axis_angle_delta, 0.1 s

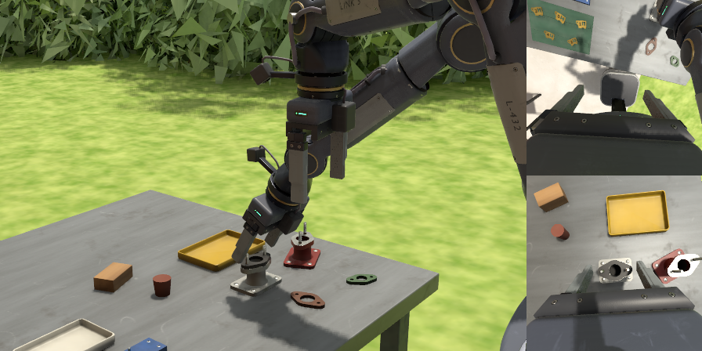R 631 -57 894, 49 -8 -87, -15 -99 1, 81. L 434 100 1092, 0 0 -100, 0 -100 0, 110. Camera 10 985 1411, 48 -82 -30, -87 -50 0

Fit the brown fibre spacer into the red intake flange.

right position: -0.8 0.1 1.8; rotation: -0.01 0.01 1.00 4.5; gripper: 8.4
left position: 0.0 0.0 0.0; rotation: 0.40 -0.91 -0.01 0.1
